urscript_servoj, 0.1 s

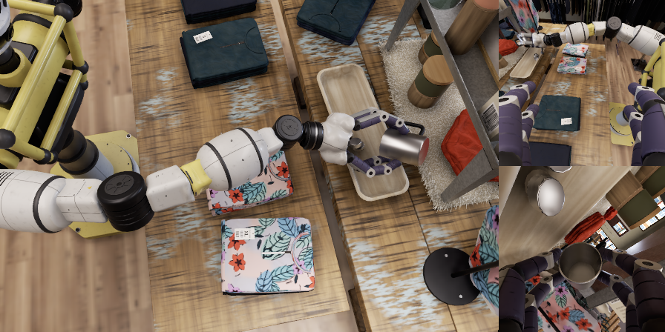R joints 106 -2 -116 47 -143 32 -144, 1213 66 144, 95 20 -23, -2 79 61, 76, tips 30 -54 233, 29 47 233, -29 48 234, -29 -52 234. L joints 26 95 35 117 -37 84 -101, 411 427 405, 38 -69 -61, -87 -49 1, 202, tips 29 117 235, 29 -117 234, -29 -117 234, -29 117 234. Torso joints 332. Camera 922 -528 1287, -10 35 -93, 98 21 -2
servoj([1.8538, -0.0370, -2.0227, 0.8270, -2.4995, 0.5530, -2.5082]) # right
rq_move(159) # right
set_thumb([0.030, -0.054, 0.233]) # right
set_index([0.029, 0.047, 0.233]) # right
set_middle([-0.029, 0.048, 0.234]) # right
set_ring([-0.029, -0.052, 0.234]) # right
servoj([0.4534, 1.6588, 0.6022, 2.0396, -0.6457, 1.4715, -1.7630]) # left
rq_move(0) # left
set_thumb([0.029, 0.117, 0.235]) # left
set_index([0.029, -0.117, 0.234]) # left
set_middle([-0.029, -0.117, 0.234]) # left
set_ring([-0.029, 0.117, 0.234]) # left
set_torso([0.332])

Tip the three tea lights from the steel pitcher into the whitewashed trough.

servoj([1.8657, -0.0429, -2.0601, 0.8385, -2.5066, 0.5523, -2.5638]) # right
rq_move(178) # right
set_thumb([0.029, -0.039, 0.230]) # right
set_index([0.029, 0.020, 0.226]) # right
set_middle([-0.029, 0.020, 0.226]) # right
set_ring([-0.029, -0.018, 0.225]) # right
